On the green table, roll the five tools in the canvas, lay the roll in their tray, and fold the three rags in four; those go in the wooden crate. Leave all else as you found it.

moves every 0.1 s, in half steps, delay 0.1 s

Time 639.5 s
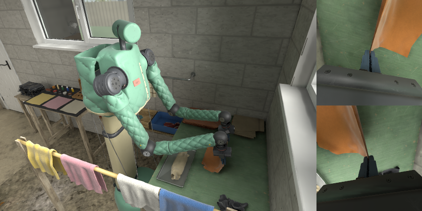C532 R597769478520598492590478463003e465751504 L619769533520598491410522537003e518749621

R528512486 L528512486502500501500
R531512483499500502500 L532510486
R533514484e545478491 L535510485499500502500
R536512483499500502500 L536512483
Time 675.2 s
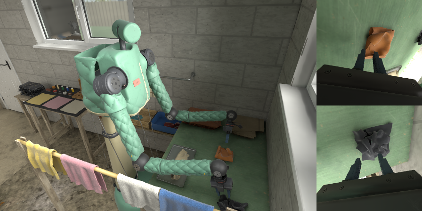C532 R580767419523597491590476463047e456750472 L621781544481587454467450420022e512751609

L501464483529498482500
L497464471531498483500
L496460459531498483500
L494458447531500483500
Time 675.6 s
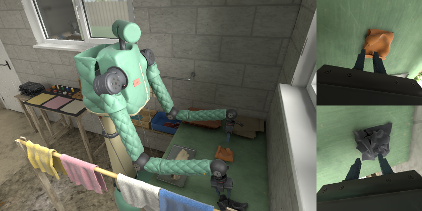C532 R580767419523597491590476463047e456750472 L621773538493596474464473411022e515749608

L494466454525500487500
L498478475512500492500
hold
hold
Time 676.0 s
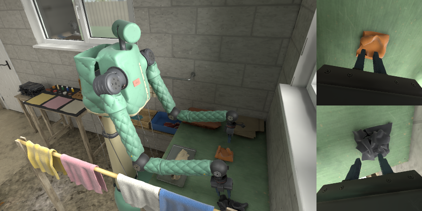C532 R580767419523597491590476463047e456750472 L621769532500599485462486408022e517748606

L482518477507500499532
L468538449516500498500
L462548436519500497500
L467542445519500497500
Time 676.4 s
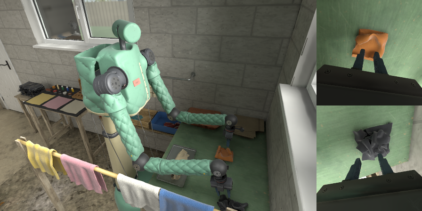C532 R580767419523597491590476463047e456750472 L617774526501600492462493408036e516748603

L472538458519500497500
L479534469516500498500
L483532479509500499500
L487530486
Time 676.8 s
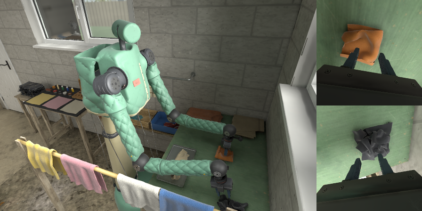C532 R580767419523597491590476463047e456750472 L612783517502600505462505408054e515748597

L489528491
L490526493500500500500
L492524494
L493520497
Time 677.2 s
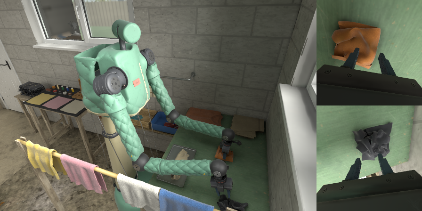C532 R580767419523597491590476463047e456750472 L609790514502600506462506408054e514748595

L496518498
L499516502
L499516502
L498514504
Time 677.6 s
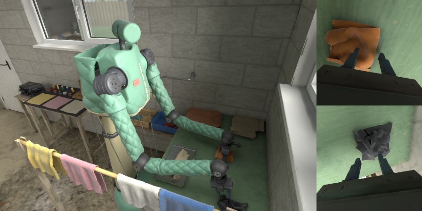C532 R580767419523597491590476463047e456750472 L609794514502600505462506408054e513748595

L497512501
L499510502
L497508501
L498506504
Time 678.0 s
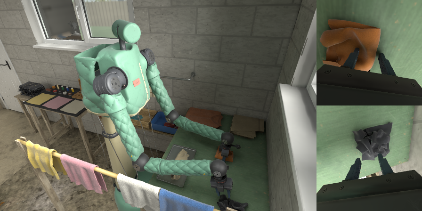C532 R580767419523597491590476463047e456750472 L609797514502600505462506408054e513748595

L499504502
L499500502
hold
hold
L501496507500500500492
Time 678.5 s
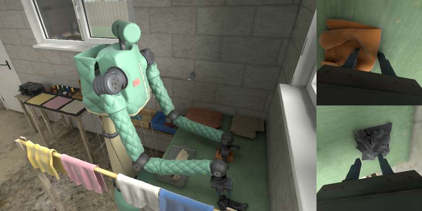C532 R580767419523597491590476463047e456750472 L609798514502600505462506408054e513748595

L503496512
L504496515500500500492
L503498514
L503496514500500500492
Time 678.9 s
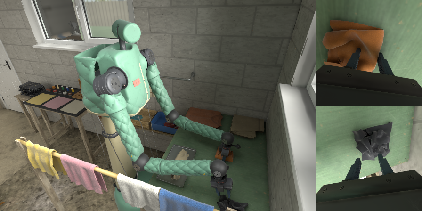C532 R580767419523597491590476463047e456750472 L610798516502600506462506408046e513749596

L504496515
L504496515500500500492
L503498514
L502498510500500500492
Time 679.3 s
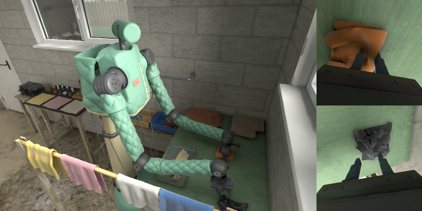C532 R580767419523597491590476463047e456750472 L611797518502600506462506408030e513749597

hold
L499496502498500499492
hold
L498498504500500500493
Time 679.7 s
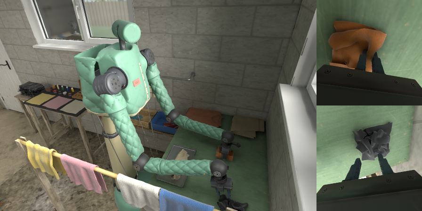C532 R580767419523597491590476463047e456750472 L611797519502600505462505408015e513749598

L498498504500500500493
L499498502500500500493
L499498502500500500493
L499498502500500500494
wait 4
L498488504
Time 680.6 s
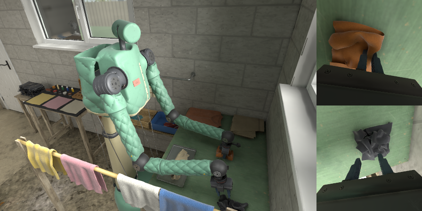C532 R580767419523597491590476463047e456750472 L611797519502600505462506408013e513749598

L500478504501500498500
L499472506
L501470507
L501470507
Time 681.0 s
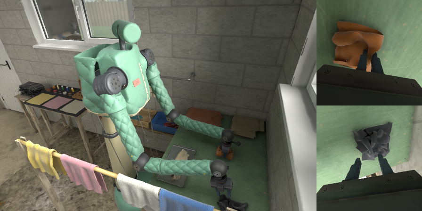C532 R580767419523597491590476463047e456750472 L611793519503600506462506408012e513749599

L501468507
L502468510501500498500
L503468514502500496500
L504464517502500494500
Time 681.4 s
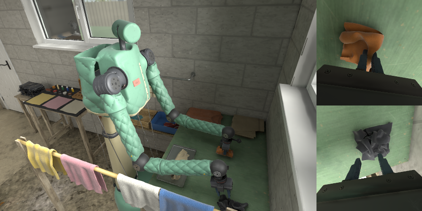C532 R580767419523597491590476463047e456750472 L612787521504600506462507408012e514749600

L505462519501500494500
L506460522500500496500
L506460527500500496500
L504460526501502494500
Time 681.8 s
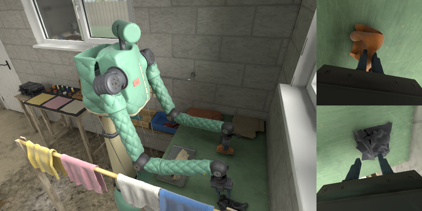C532 R580767419523597491590476463047e456750472 L613780524507600507463509408012e514749602

L504460526501502494500
L504458526501500494500
L504458526499500491500
L502458527498500490500
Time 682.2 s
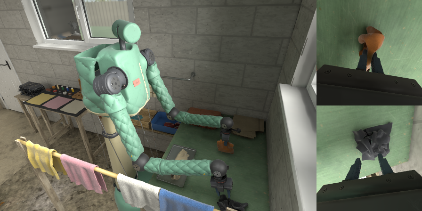C532 R580767419523597491590476463047e456750472 L614772530512599507462511408012e515749606

L501456529498502490500
L500456530499502491500
L499456532499502491500
L497454533499500491500
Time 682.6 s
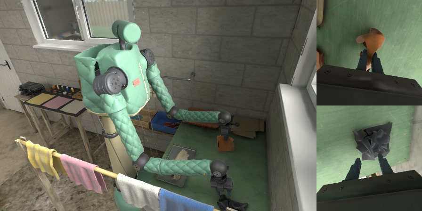C532 R580767419523597491590476463047e456750472 L615764535519598505462512408012e515750612

L495458533499500491500
L497470523499500493500
hold
hold
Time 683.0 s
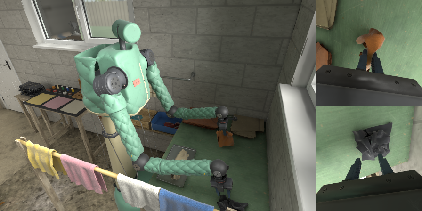C532 R580767419523597491590476463047e456750472 L614757540524597504463514408012e514750617

hold
hold
hold
hold
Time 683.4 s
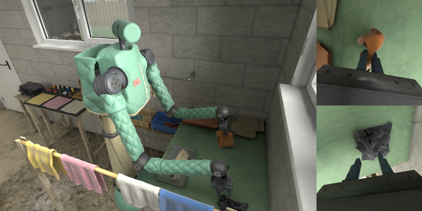C532 R580767419523597491590476463047e456750472 L614757540524597504463514408012e514750617

hold
hold
B498500500
L500498500 B493500500
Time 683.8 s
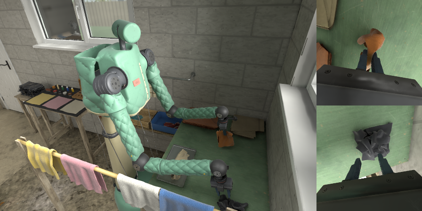C532 R580767419523597491590476463047e455750472 L614757540524597504463514408012e514750617

B486500500
B478500500
B470500500
B463500500
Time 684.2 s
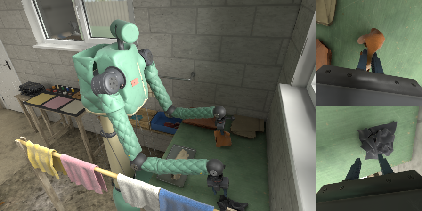C532 R574768422523597491590476463047e450750474 L609757542524597504463514408012e509750619

B455500500
B449500500
B444500500
B439500500
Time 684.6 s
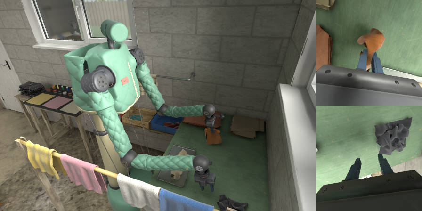C532 R553767430523597491590476463047e428750483 L588757551524597504463514408012e487750628

B434500500
B430500500
B428500500
B427500501
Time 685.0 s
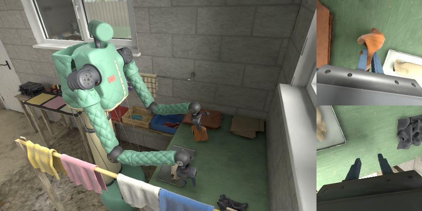C532 R530767440523597491590476463047e409750491 L565757561524597504463514408012e468750636

B423500501
B424500500
B425500500
B428500500
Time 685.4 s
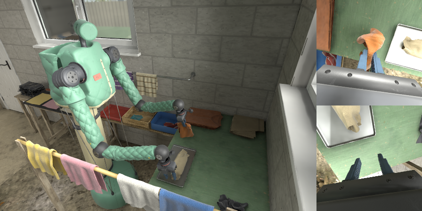C532 R498767454523597491590475463047e374750506 L533757574525597504463514408012e432750651

B428500500
B432500500
B437500500
L499498502 B441500500
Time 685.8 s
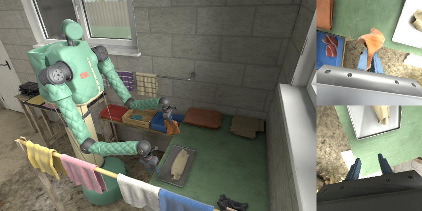C532 R475767463523597491590475463047e354750514 L510757584525597504463514408012e412750659

B445500500
B452500500
B460500500
B467500500
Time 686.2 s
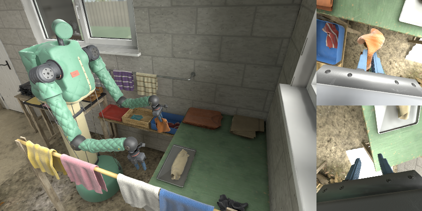C532 R455767471523597491590475463047e333750523 L489757592525597504463514408012e391750668

B474500500
B482500500
B490500500
hold
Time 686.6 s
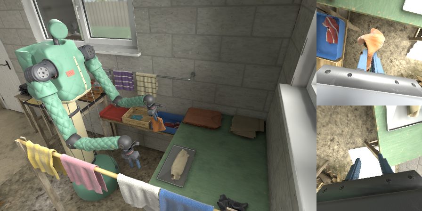C532 R446767475523597491590475463047e322750528 L480757596524597504463514408012e380750672

hold
hold
hold
hold
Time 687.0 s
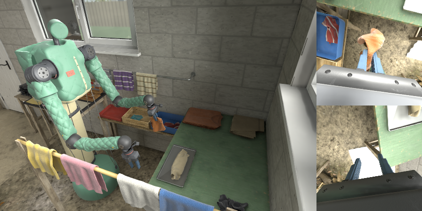C532 R446768475523597491590476463047e322750528 L481757596524597505463514408012e380750673

hold
hold
L499500502
L498502506
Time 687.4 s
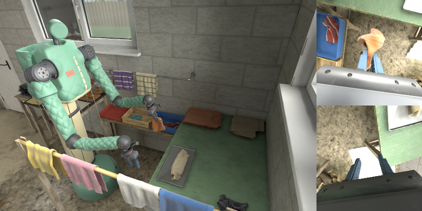C532 R446767475523597491590476463047e321750528 L480757596524597504463514408012e380750673

L493508512503500499500e493502495
L486514522504500500500e482508497
L478520530507500499500e472510499
L474526539509498499500e466514503
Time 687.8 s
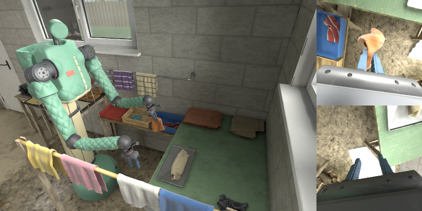C532 R446767475523597491590476463047e322750528 L478760600525597507463516409012e375752674

L471530546510498498500e456514505
L467536557512498498500e447518508
L463538565514498497500e440518509
L456542572514498497500e432518512
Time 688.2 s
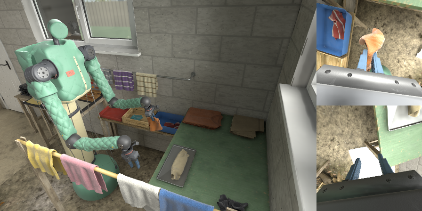C532 R446767475523597491590476463047e322750528 L472768611526595515464524410013e363756676

L453540580514498497500e425516513
L449538583516498498500e422514514
L446540590516498498500e418512515
L444536594516498498500e414510517
